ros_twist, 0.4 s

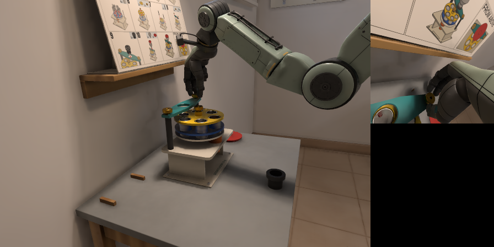R 602 -385 226, 0 0 -100, 43 -90 0, 25, tips 13 36 147, 31 79 148, 8 81 149, -14 51 68. Camera 500 439 397, 17 -93 -32, -99 -15 -6

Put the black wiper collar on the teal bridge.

twist: {linear: {x: -0.058, y: 0.040, z: 0.064}, angular: {x: 0.00, y: 0.00, z: -0.13}}
gripper: {position: 0.051}
thumb: {thumb_x: 0.014, thumb_y: -0.040, thumb_z: 0.003}
index: {index_x: 0.000, index_y: 0.037, index_z: 0.003}
middle: {middle_x: 0.000, middle_y: 0.030, middle_z: -0.001}
ring: {ring_x: 0.000, ring_y: -0.005, ring_z: 0.023}
